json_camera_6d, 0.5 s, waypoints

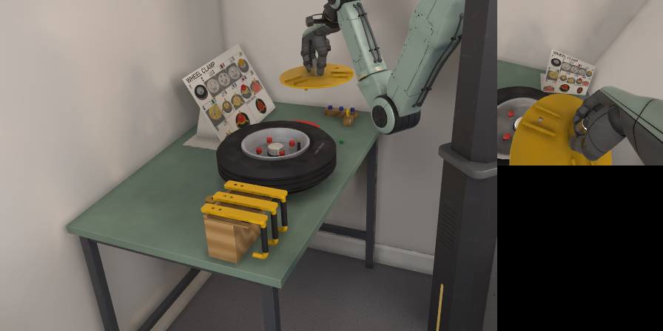R 202 -293 1680, 8 88 47, -38 -41 83, 24, tips 20 33 148, 32 77 150, 8 76 150, -13 52 68. Base. Camera 1647, -8 -88 -47
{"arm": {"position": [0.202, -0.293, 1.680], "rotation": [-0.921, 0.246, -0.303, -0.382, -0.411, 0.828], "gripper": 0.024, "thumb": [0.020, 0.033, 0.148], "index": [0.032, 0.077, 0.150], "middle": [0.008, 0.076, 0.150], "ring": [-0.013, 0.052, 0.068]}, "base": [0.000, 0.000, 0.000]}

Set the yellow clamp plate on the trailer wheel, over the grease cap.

{"arm": {"position": [0.192, -0.284, 1.680], "rotation": [-0.953, 0.206, -0.223, -0.293, -0.432, 0.853], "gripper": 0.009, "thumb": [0.023, 0.072, 0.132], "index": [0.028, 0.058, 0.144], "middle": [0.007, 0.056, 0.141], "ring": [-0.013, 0.052, 0.068]}, "base": [0.000, 0.000, 0.000]}
